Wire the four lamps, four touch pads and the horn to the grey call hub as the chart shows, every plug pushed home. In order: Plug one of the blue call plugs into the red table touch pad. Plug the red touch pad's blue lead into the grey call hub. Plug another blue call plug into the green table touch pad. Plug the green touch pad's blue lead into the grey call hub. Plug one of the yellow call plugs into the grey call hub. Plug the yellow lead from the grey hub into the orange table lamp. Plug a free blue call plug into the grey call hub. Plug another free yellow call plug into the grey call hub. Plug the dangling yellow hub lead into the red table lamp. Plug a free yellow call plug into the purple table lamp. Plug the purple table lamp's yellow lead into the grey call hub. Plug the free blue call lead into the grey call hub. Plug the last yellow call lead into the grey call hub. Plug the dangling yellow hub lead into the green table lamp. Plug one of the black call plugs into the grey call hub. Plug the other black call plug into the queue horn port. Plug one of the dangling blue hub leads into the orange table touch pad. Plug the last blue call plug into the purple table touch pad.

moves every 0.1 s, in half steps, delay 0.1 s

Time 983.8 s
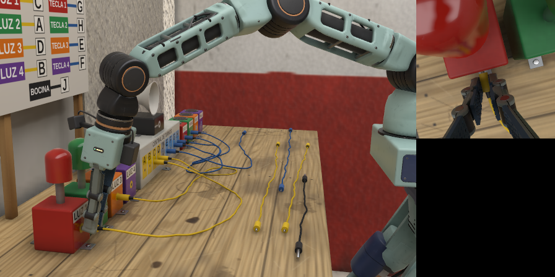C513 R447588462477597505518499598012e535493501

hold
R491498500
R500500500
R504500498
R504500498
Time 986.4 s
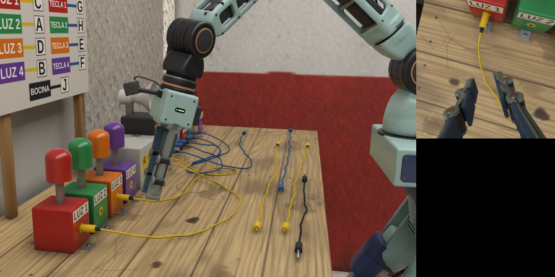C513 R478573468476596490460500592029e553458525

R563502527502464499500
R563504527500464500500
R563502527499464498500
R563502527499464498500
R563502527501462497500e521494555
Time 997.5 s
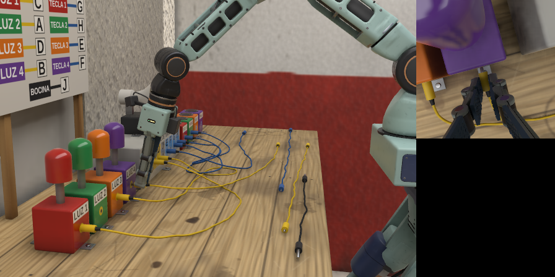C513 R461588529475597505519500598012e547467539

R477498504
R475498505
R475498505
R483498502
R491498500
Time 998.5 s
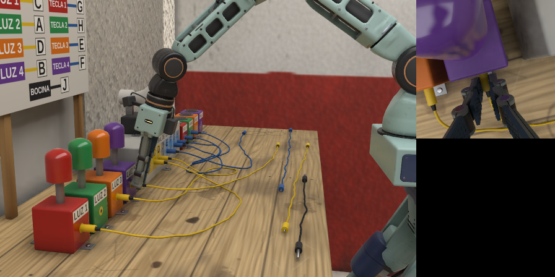C513 R460588529474596505520500598012e547468539

R502498499500500500517
hold
hold
hold
R507486501
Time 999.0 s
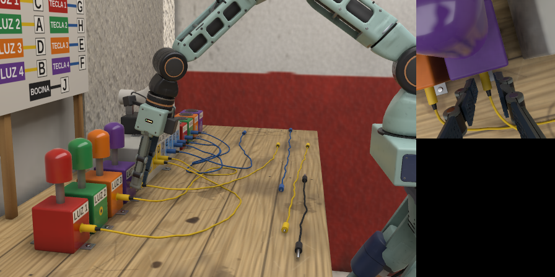C513 R460588529473596505520500598029e547468539

R517458498
R536436499502506499500
R559432504501518497500
R571450525499524498500
R571472559500528500500e556454510
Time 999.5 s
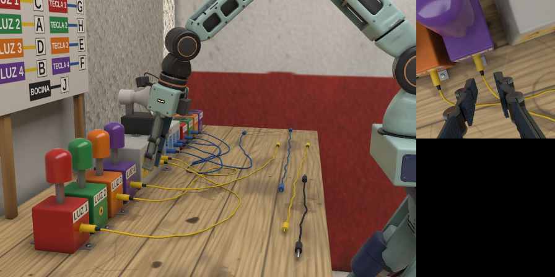C513 R472574530474596508530500595029e559454537

R566490583499528498500
R561498590499528498500
R558500594501528497500
R558502594501528497500
R557502592501526497500
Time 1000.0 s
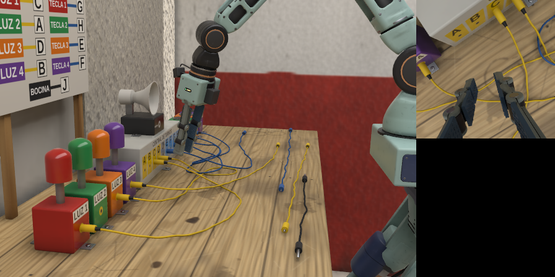C513 R488573554477596514554501584029e570447542

R557502592500526500500
R557502592500528500500
R557502592502528499500
R555502593501528497500
R556502590499526498500
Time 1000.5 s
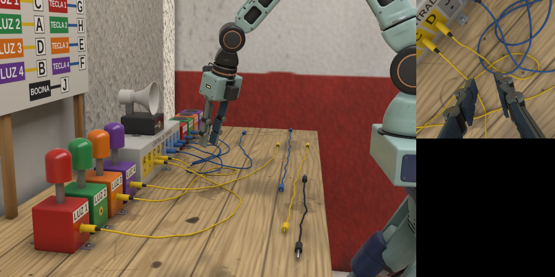C513 R504573579482597519573501568029e577445548

R554502591500526500500
R557502592502528499500e520500528
R556502590502526499500
R556502595502528499500
R556502595500528500500
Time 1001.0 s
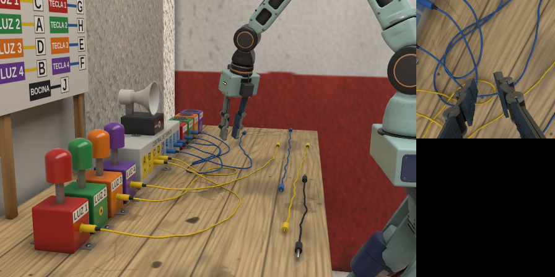C513 R519574605487597523588500547029e582445555

R554502591500526500500
R557500592502526499500
R554500591502528499500
R556502595500528500500
R555502593500526500500
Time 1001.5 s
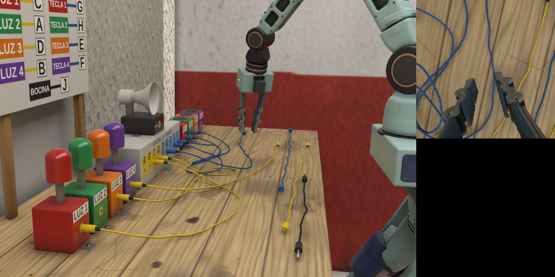C513 R535574630493597525597501524029e585448565

R557502592502528499500
R555502593502528499500
R555504593500526500500e511528549
R556508595500526500500e512532551
R553516589502526499500e506536549
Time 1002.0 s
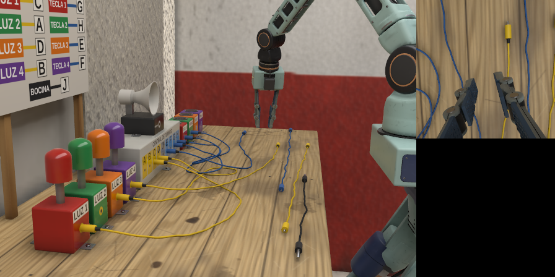C513 R549575652500597525600500501029e586454574

R549526581502526499500e501542547
R542534568503522501500
R530538550503514501500
R516528530502506499500
R508514514
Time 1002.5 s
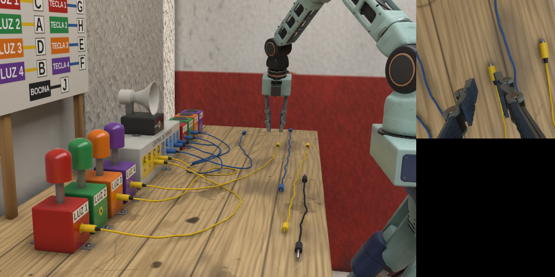C513 R560583671505597525598500482029e587466588

hold
R502498499501500502500
hold
R500500500
R501510497
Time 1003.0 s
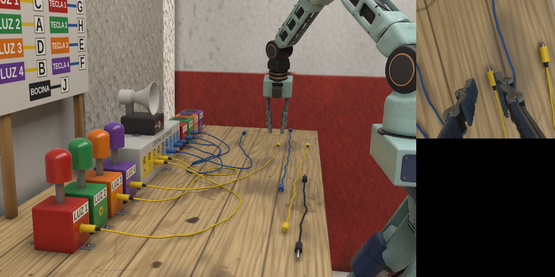C513 R560583671504597525598500482029e587466588

R509530495
R514544492
R511546494
R504536498
R500528500
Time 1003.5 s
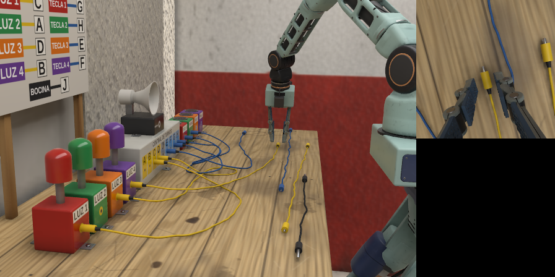C513 R562592670504597525598500482029e586469590

R500516500
hold
R500500500
R500500500500500500470
hold
hold
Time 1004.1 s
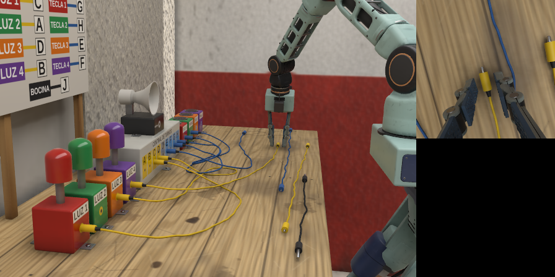C513 R562595670504597525598500482026e586471591

hold
hold
hold
hold
hold
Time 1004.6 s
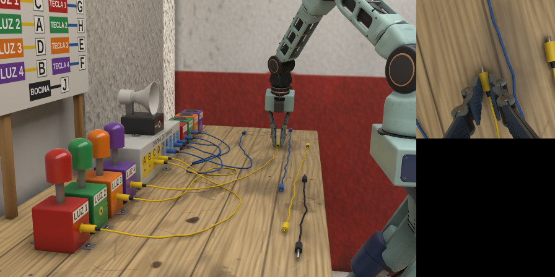C513 R562595670504597525598500482012e586471591

R497476495500498500500
R492452489500494500500
R478434473500484500500
R464430456500476500500
R455436438499470498500
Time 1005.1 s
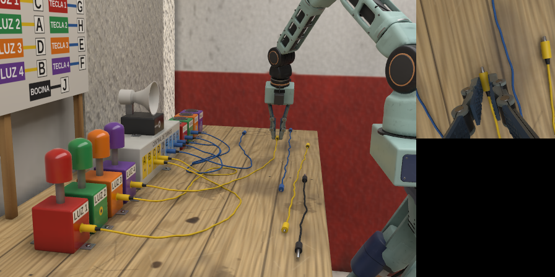C513 R560587667503597526599501488012e587465587

R445450425499466498500
R438468420500466500500
R435482415498466501500
R436494416497466499500
R435500415497466499500
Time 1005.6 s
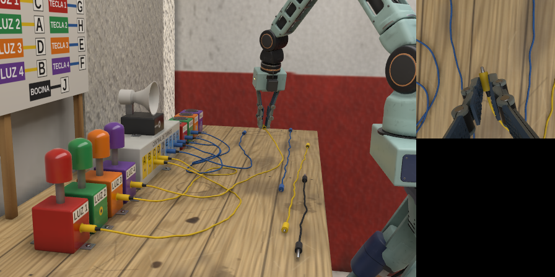C513 R543575645494596526598500521012e588451572

R435502415500468500500e495486475
R435502415500466500500e495488478
R436500416498466501500
R433502416498468501500
R434502413498466501500
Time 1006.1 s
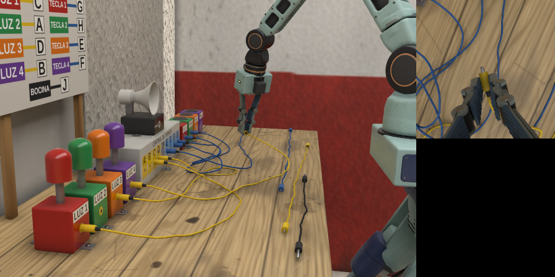C513 R526575622487597523586500550012e585448565

R435500415498466501500
R436500416498466501500
R434502413500466500500
R434502413500466500500
R433502416498466501500
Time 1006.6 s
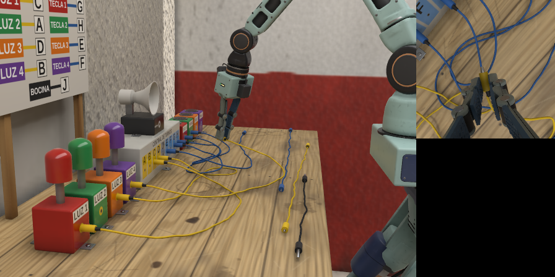C513 R510575601481597518569500573012e580448560

R434502417498466501500
R434502417498468501500
R436500416500468500500e472514495
R434502417501466502500
R433510420499466503500
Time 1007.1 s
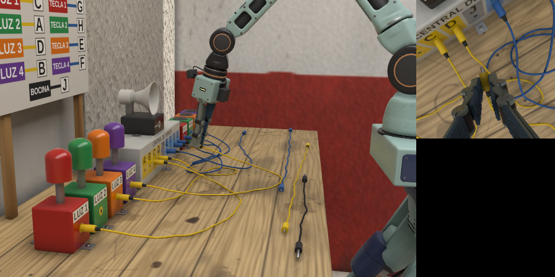C513 R490576576477597510540500592012e571452557

R433518427498468501500
R445536453498478501500
R454550478498486501500
R461542496499492503500
R466520505
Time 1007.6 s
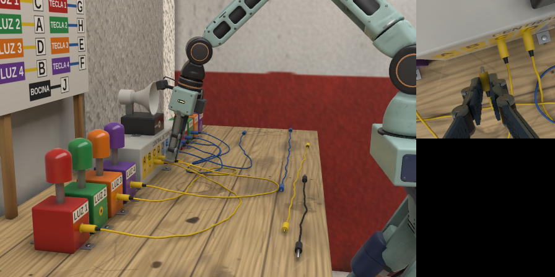C513 R474585563475597504519501598012e559462559

R480504504501500502500
hold
hold
hold
R496502502500498500500
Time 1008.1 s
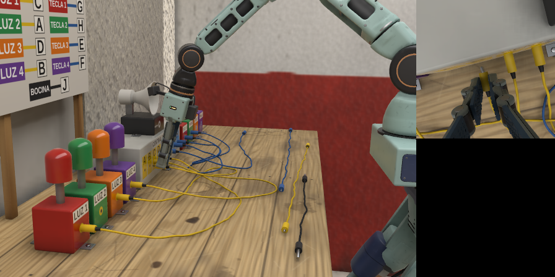C513 R471586563474597504518500598012e558464559

R491502505
R489500504500498500500
R486500503
R484500504
R481498503500500500500
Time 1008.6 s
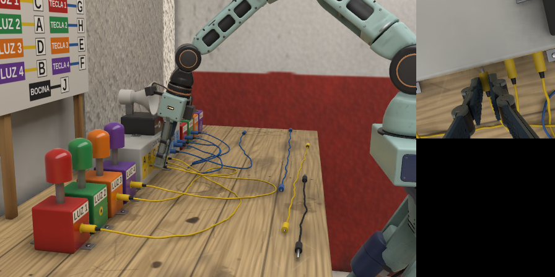C513 R469586564475597504517500599012e556466559

R478498505
R475498505
R475498505
R481498503
R492498502
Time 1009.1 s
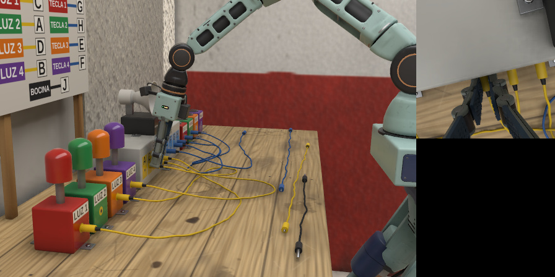C513 R466586565477597504517500599012e554468560

R498500501
R502500499
R504500500
hold
hold
